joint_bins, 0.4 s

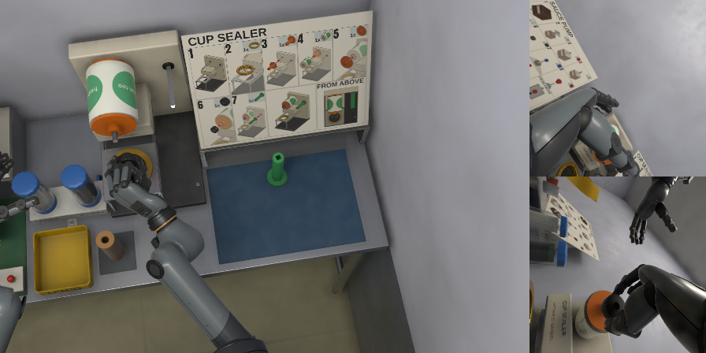R joints -14 10 -17 121 44 3 -91, 587 -180 1040, 96 -25 -10, 25 72 65, 24, tips 16 15 124, 25 66 125, 6 45 64, -14 42 56. L joints 12 29 -31 125 2 -24 129, 562 9 1204, 28 -95 16, -96 -27 9, 96, tips 17 13 122, 29 -106 123, 6 -107 125, -18 -107 121. Torso joints 718. Base. Camera 15 -227 2228, 32 -16 -93, -44 -90 1

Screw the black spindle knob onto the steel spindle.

136 121 121 123 118 138 117 22 128 128 128 128 128 128 128 128 128 128 128 128 128 128 128 128 128 128 128 255 128 128 128 128 128 128 128 128 128 128 128 128 128 128 128 128
